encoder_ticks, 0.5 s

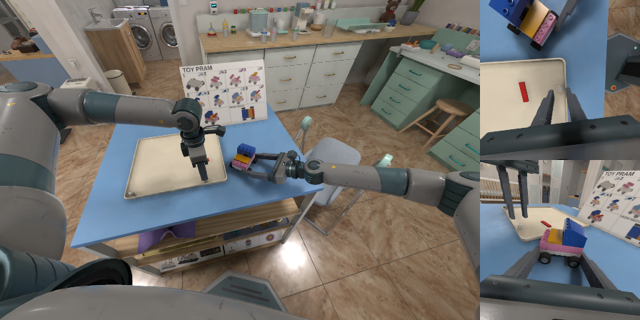R joints 70 35 -104 103 -29 0 -84, 594 68 821, 25 91 -34, 96 -27 0, 95. L joints 90 50 -99 127 -96 83 17, 480 230 860, 0 0 -100, -87 -49 0, 30. Torso joints 656. Base. Head 12 49. Camera 132 16 1378, 64 13 -75, 20 -98 0
2848,2446,862,3225,1715,2047,1095,95,3068,2617,925,3490,959,2992,2236,30,656,0,0,2048,2180,2603

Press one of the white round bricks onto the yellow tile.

2850,2445,860,3225,1716,2045,1095,85,3034,2610,913,3479,919,2973,2239,30,656,0,0,2048,2179,2603
